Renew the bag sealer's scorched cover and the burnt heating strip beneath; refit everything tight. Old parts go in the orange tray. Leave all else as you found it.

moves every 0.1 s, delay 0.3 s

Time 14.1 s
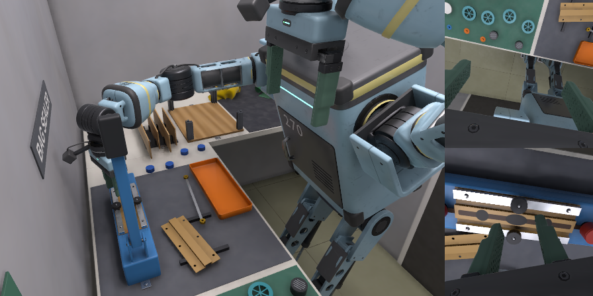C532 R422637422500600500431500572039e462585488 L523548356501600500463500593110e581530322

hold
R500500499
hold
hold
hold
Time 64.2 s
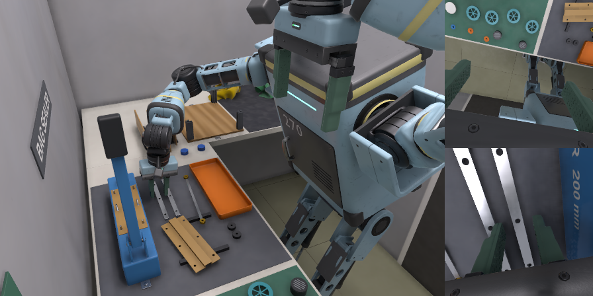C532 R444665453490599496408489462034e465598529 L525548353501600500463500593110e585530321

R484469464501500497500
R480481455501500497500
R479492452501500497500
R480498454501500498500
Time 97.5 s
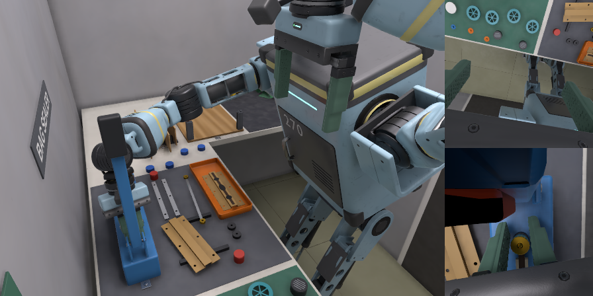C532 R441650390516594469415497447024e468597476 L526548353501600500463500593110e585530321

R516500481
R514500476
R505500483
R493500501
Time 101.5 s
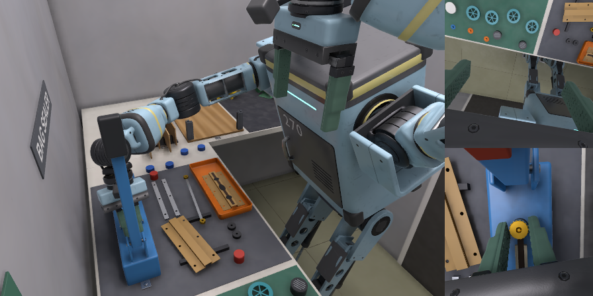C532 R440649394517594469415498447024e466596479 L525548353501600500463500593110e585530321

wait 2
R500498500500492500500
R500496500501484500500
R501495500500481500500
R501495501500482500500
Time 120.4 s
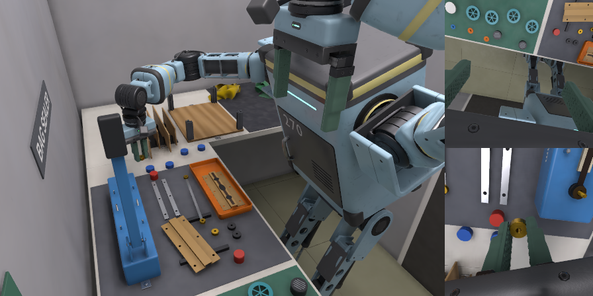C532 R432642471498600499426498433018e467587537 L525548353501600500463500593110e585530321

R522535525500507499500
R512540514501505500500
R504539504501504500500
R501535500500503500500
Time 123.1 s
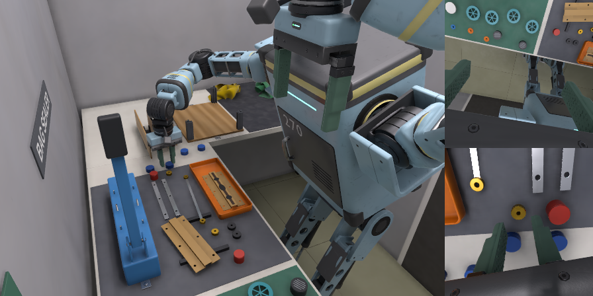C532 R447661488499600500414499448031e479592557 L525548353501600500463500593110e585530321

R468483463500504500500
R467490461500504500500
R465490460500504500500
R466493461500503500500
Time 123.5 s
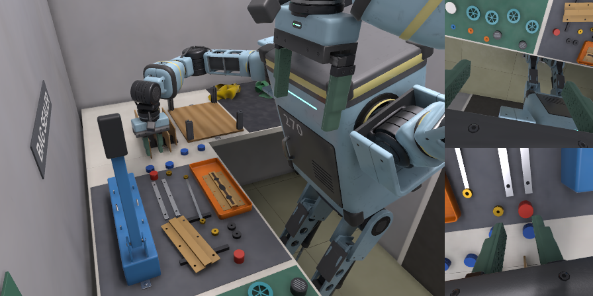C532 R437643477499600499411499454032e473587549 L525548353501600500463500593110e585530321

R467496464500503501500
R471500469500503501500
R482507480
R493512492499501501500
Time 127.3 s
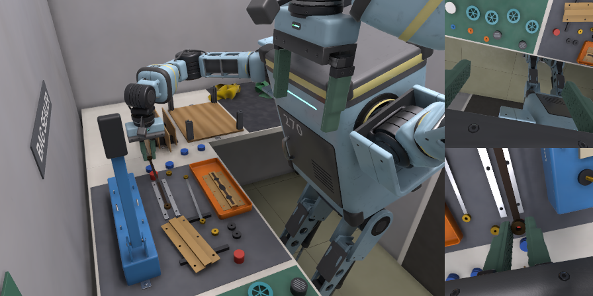C532 R439642469499600499407498464017e468587541 L525548353501600500463500593110e585530321

R541509528
R540514527
R534523523
R526533518500501500500
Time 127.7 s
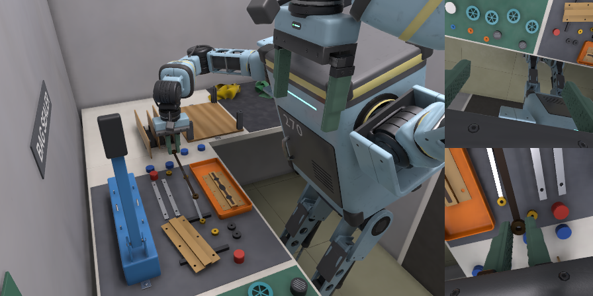C532 R458644482499600500406499465017e478587557 L525548353501600500463500593110e585530321

R515538511
R505538504
R501533501
R500527500e496506495
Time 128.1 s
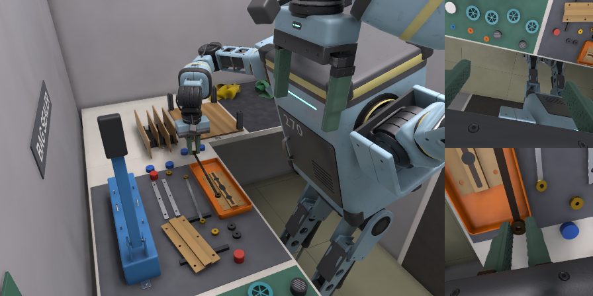C532 R473655493499600500406499466017e488589567 L525548353501600500463500593110e585530321

R500519500
R500512500
R500506500
R500502500
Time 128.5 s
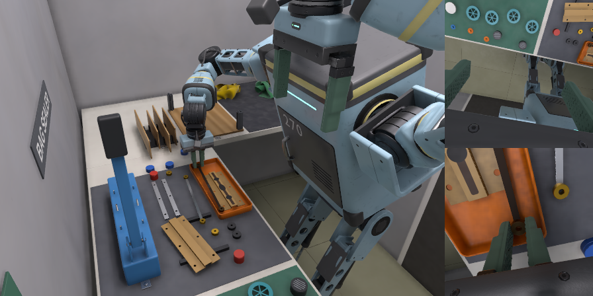C532 R474669494500600500406500466017e488593566 L525548353501600500463500593110e585530321

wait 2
R500502500
R500503500
R500504500
hold
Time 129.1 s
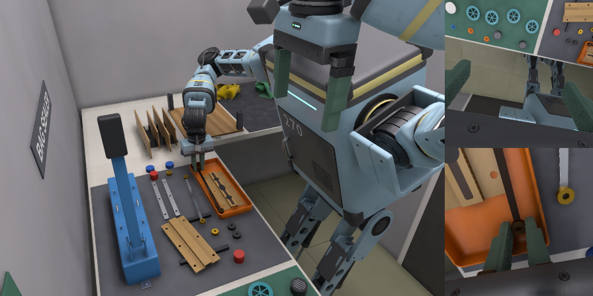C532 R474672494499600500406499466017e488594566 L525548353501600500463500593110e585530321

hold
R500502500500500499510
R500501500500500499507
hold
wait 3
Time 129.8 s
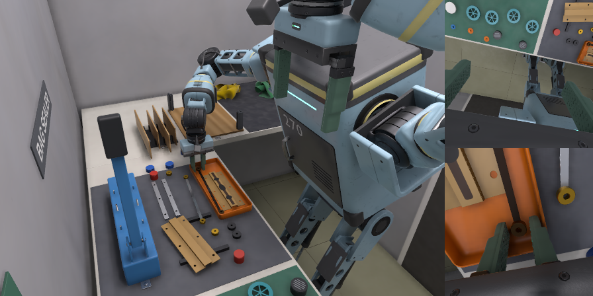C532 R474673494500600500406500466027e487594566 L525548353501600500463500593110e585530321

hold
R500492500
R499484499
R496475496499501500500
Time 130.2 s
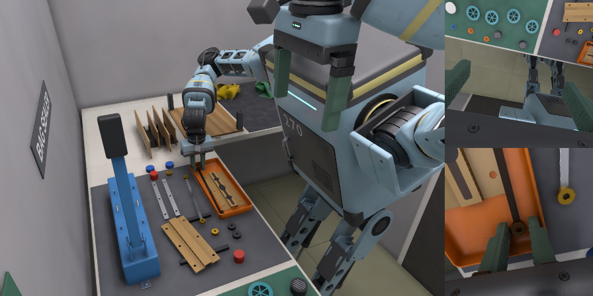C532 R474673494500600500406500466024e487594566 L525548353501600500463500593110e585530321

R491472491498502500500
R479482481497503499500
R470495474497503498500
R477506480498502499500
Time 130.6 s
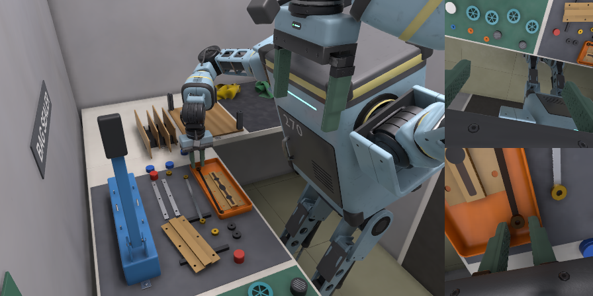C532 R473666493500600499406500467024e488592566 L525548353501600500463500593110e585530321

R488510490498501500500
R497508497
hold
R500500500
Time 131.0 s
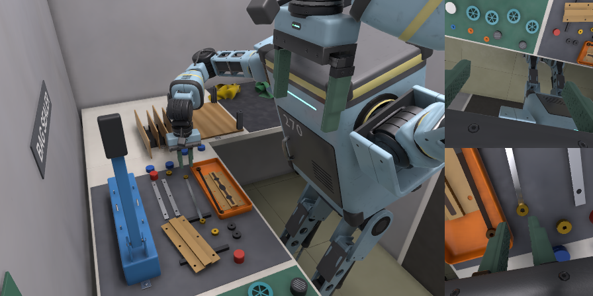C532 R464662485502600495405500470024e482593560 L525548353501600500463500593110e585530321

hold
R500501500
R501504500
R501509500
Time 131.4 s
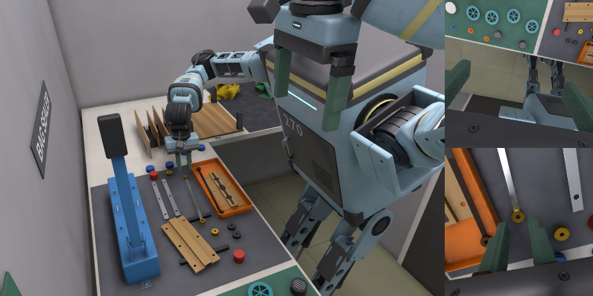C532 R463664483502600494404500470024e481594559 L525548353501600500463500593110e585530321

R501515499
R502520499
R501517500
R500511500e498501497
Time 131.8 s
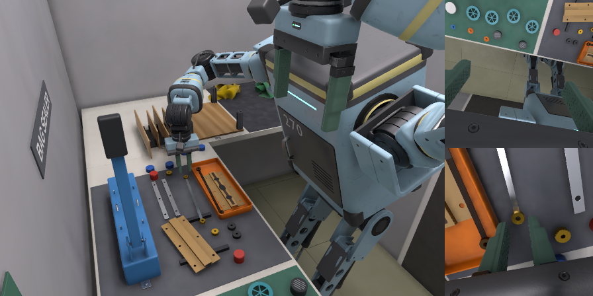C532 R463666483502600494404500470024e481595559 L525548353501600500463500593110e585530321

R501505500
R500501500
hold
R500500500500500500476
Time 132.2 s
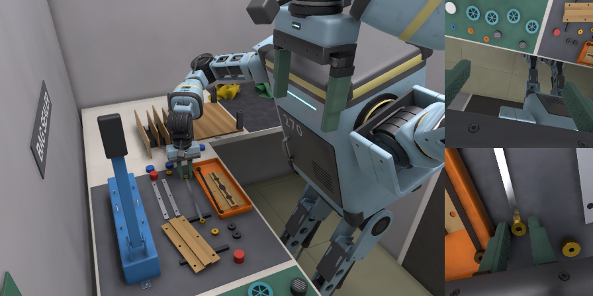C532 R463673483502600494404500471024e481597557 L525548353501600500463500593110e585530321

hold
hold
hold
hold
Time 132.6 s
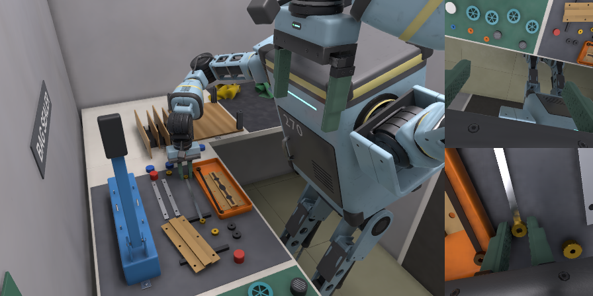C532 R463673483502600494404500471018e481597557 L525548353501600500463500593110e585530321

hold
R500494500
R499485500
R499474500
R500465500
R498455499501499500500
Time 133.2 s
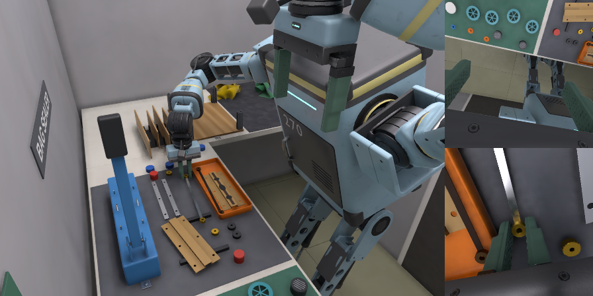C532 R463672483502600494404500471017e481596558 L525548353501600500463500593110e585530321

R495451496
R484456489501498500500
R471465481502498500500e480488478
R461477476501498500500
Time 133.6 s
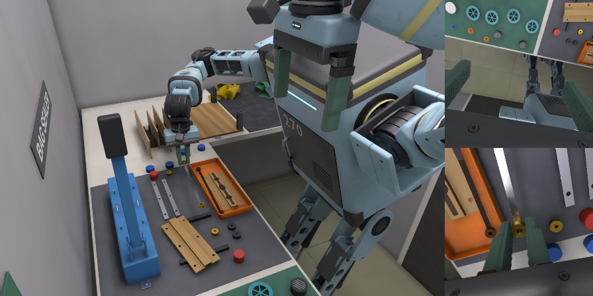C532 R463657483501600494405499470017e481591559 L525548353501600500463500593110e585530321

R456487472501498501500
R455493472
R454494472501499501500
R454495471501498501500
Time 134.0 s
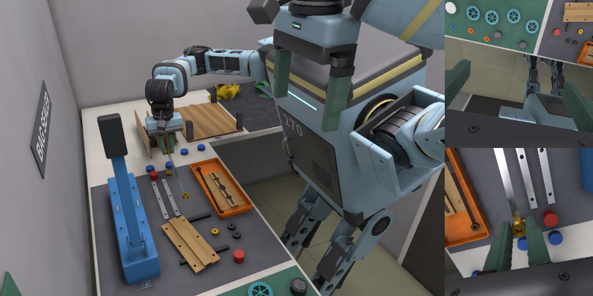C532 R451641475501600496406500467017e474586551 L525548353501600500463500593110e585530321

R455497472501498501500e484495456
R458500474
R463504477500499502500
R477510486501499502500
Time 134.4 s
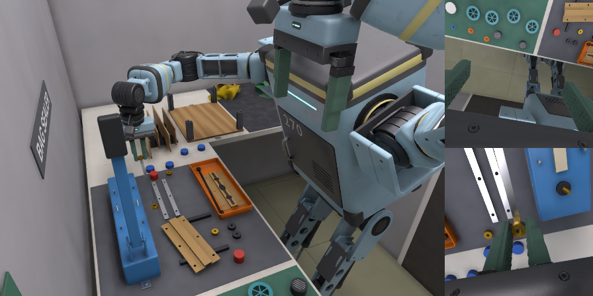C532 R429638461501600498407500464017e465587532 L525548353501600500463500593110e585530321

R490513495501499501500
R497510500
hold
hold
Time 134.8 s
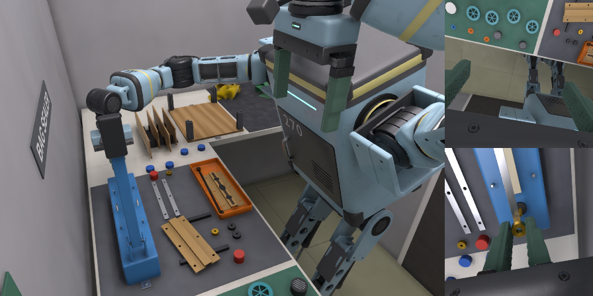C532 R416640452500600500407499463017e461586516 L525548353501600500463500593110e585530321

hold
R501504500501500501500
R501508500
R500511500501499500500
R500512500
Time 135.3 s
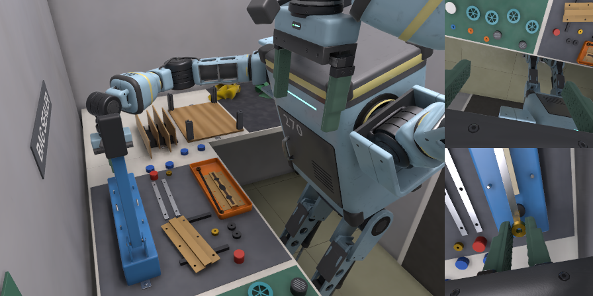C532 R416642452499600499407499462017e461587515 L525548353501600500463500593110e585530321

R501511500
R500508500
R500504500
R500501500
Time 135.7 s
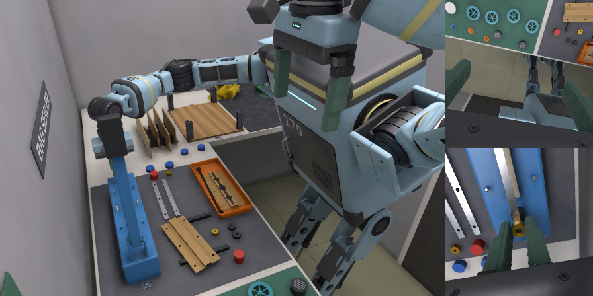C532 R416645452499600501408499462017e461589514 L525548353501600500463500593110e585530321

hold
hold
R500503500
R500505500
R500506500
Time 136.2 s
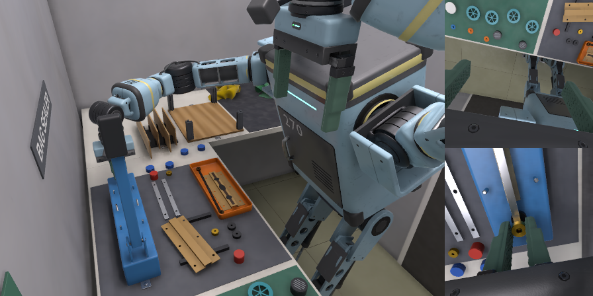C532 R416648452499600501408499462017e461590514 L525548353501600500463500593110e585530321

R500506500
R500506500502500501500
R500506500503500502500
R500505500504500502500
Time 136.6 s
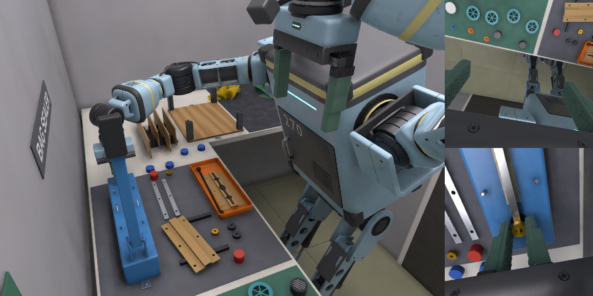C532 R416650452499600501408499462017e461591514 L525548353501600500463500593110e585530321

R500504500505500502500
R500502500
hold
hold
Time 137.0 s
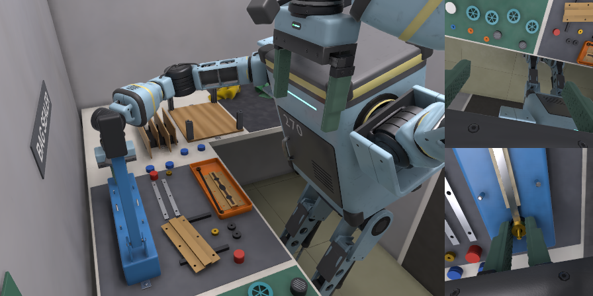C532 R416653452497600505408499462017e461592513 L525548353501600500463500593110e585530321

R500497500
R500492500
R500485500e498489501
R500482500
R499482500503500501500
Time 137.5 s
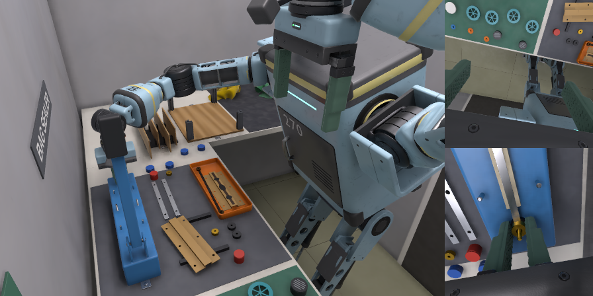C532 R416653452496600507408499462017e461592512 L525548353501600500463500593110e585530321

R499484500506500502500
R500489499506500502500
R500493499504500502500
R500497500502500501500
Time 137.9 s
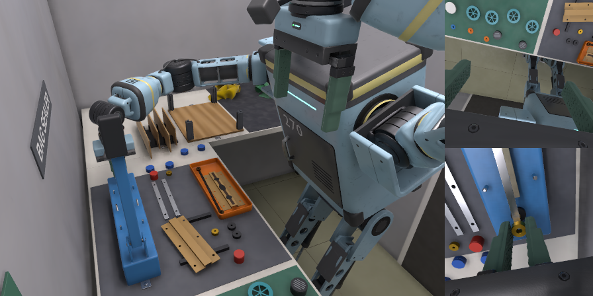C532 R416645453495599509408499462017e461587512 L525548353501600500463500593110e585530321

hold
hold
hold
R500501500499500499500
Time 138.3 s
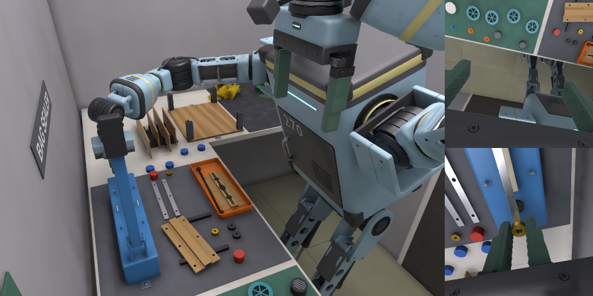C532 R416642452492598515408498462017e460585509 L525548353501600500463500593110e585530321

R500502500497500498500
R500504500494500498500
R500506501492500497500
R500509501494500497500
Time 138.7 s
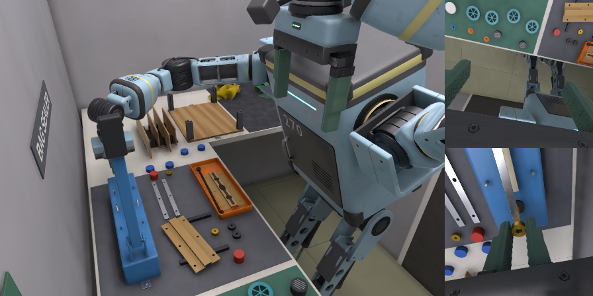C532 R416642452493599515408499462017e460585509 L525548353501600500463500593110e585530321

R500512500
R500512499499500500500
R500509499
hold
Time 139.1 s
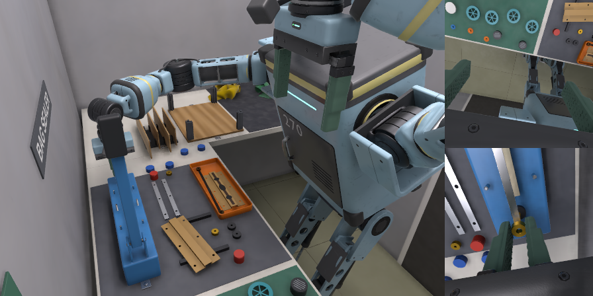C532 R416646452497600506408500462017e461588512 L525548353501600500463500593110e585530321

hold
R501500500
hold
R500501500
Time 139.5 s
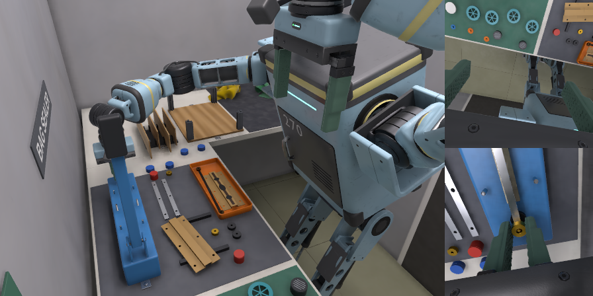C532 R416649452497600505408499462017e461590513 L525548353501600500463500593110e585530321

R500503500
R500505500
R500506500
R500506500
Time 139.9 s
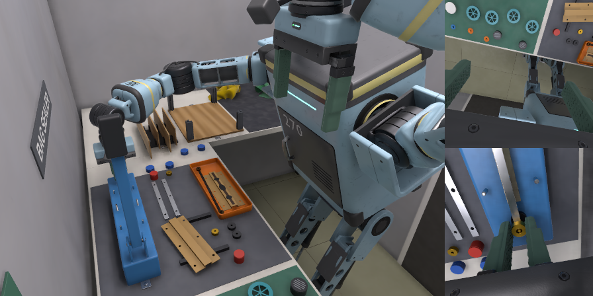C532 R416649452497600505408499462017e461590513 L525548353501600500463500593110e585530321

R500506500502500501500
R500505500503500501500
R500505500504500501500
R500504500504500502500
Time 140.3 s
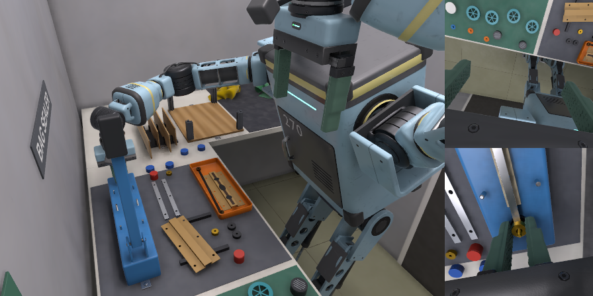C532 R416652452497600506408499462017e461591512 L525548353501600500463500593110e585530321

hold
R500504500502500500500
hold
hold
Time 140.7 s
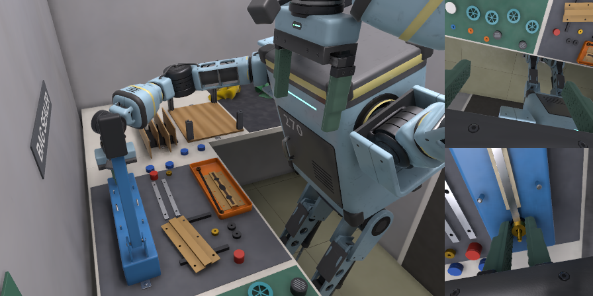C532 R416653452494599511408499462017e461591510 L525548353501600500463500593110e585530321

R500502501500500500510
R500501501
hold
hold
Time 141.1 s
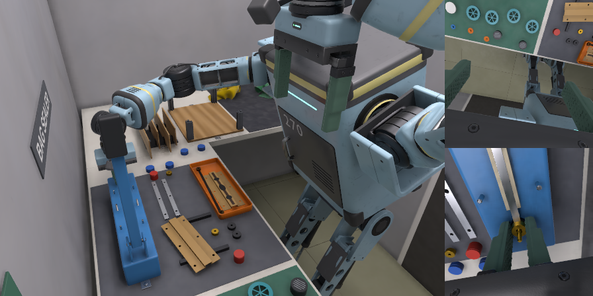C532 R416653452494599512408499462017e461591509 L525548353501600500463500593110e585530321

hold
hold
hold
R500493500
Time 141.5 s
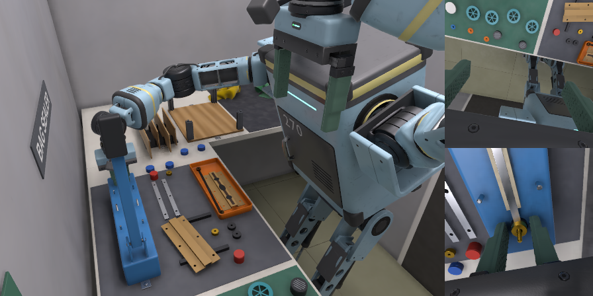C532 R416653452494599512408499462027e461591510 L525548353501600500463500593110e585530321

R500485500
R500476500e499486503
R503472503499499499508e499484508
R515480517498497499500e503490529
R527492531498496499500e508497547
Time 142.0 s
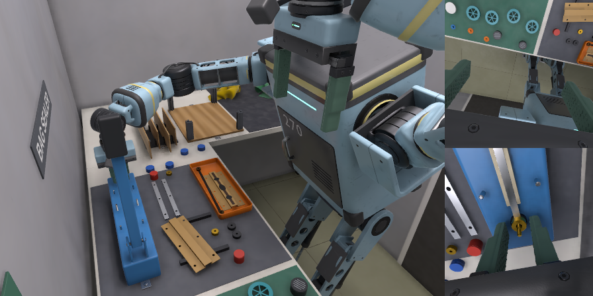C532 R416650452494599512408499462027e461590510 L525548353501600500463500593110e585530321

R533500538497496498500e512501553
R535505540497496498500e516503552
R534507539498497498500e519503549
R534508538498497498500e522502546
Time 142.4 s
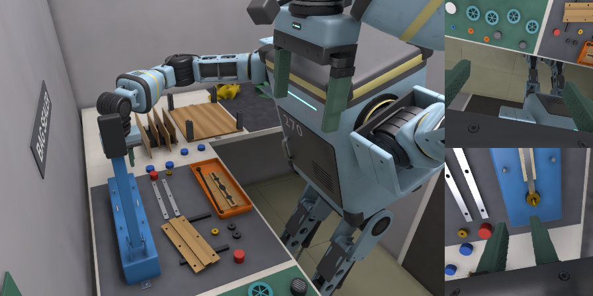C532 R422641459495599509409499458029e462585522 L525548353501600500463500593110e585530321

R533518536497496498500e524505543
R528525531497495498500e524506536
R520535524498496498500e518509524
R512537514498497498500
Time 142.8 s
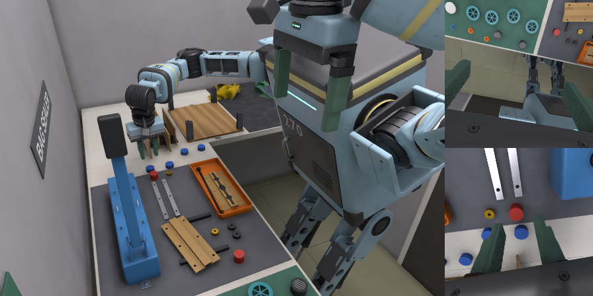C532 R437644477497600506411500454035e470586544 L525548353501600500463500593110e585530321

R506531507498497498500
R502518502
R501508501
R500502500
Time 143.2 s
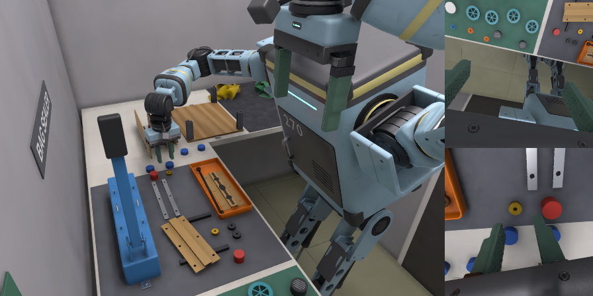C532 R446656487499600502414500449035e478590556 L525548353501600500463500593110e585530321

hold
hold
R500505500
R500510500
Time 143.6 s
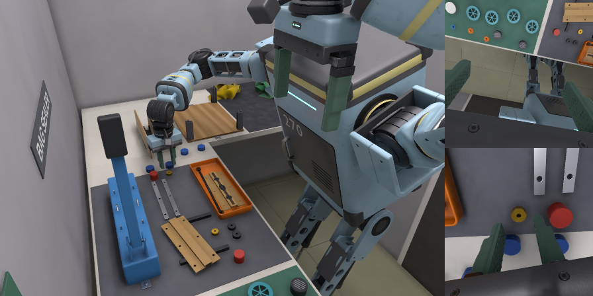C532 R447663488500600500415500447035e478592556 L525548353501600500463500593110e585530321

R501516500
R501520499
R500518499
R500512500
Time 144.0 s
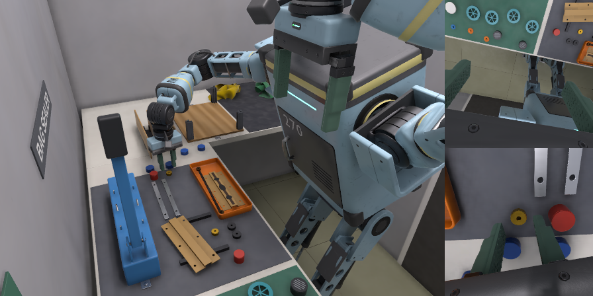C532 R447666488500600500415500447035e478593556 L525548353501600500463500593110e585530321

R500506500
hold
hold
R500500500500500500465
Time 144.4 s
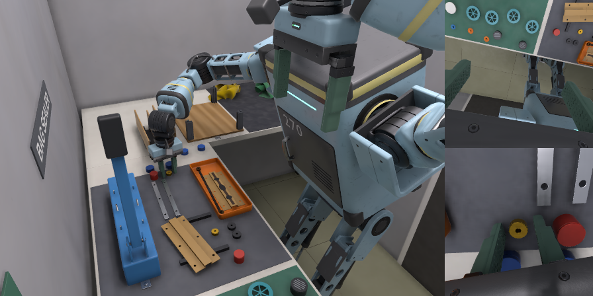C532 R447673488500600500415500447035e478596554 L525548353501600500463500593110e585530321

hold
hold
hold
hold
hold
